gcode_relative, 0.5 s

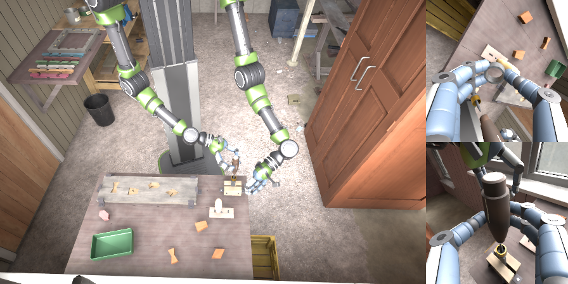R 505 118 244, 88 39 -26, 40 -92 0, 26, tips 0 -21 144, 12 22 146, -12 23 147. L 631 139 210, 14 -45 -88, 19 -86 47, 19, tips 0 17 144, 12 -19 146, -12 -20 147. Base. Camera 1036 -166 1150, -59 20 -78, 32 95 0

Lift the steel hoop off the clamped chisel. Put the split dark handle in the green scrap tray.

T1 G91 G1 X12.7 Y-86.7 Z-1.2 A4.4 B8.7 C-7.2 S11.4
T2 G91 G1 X0.0 Y0.0 Z0.0 A0.0 B0.0 C0.0 S4.3
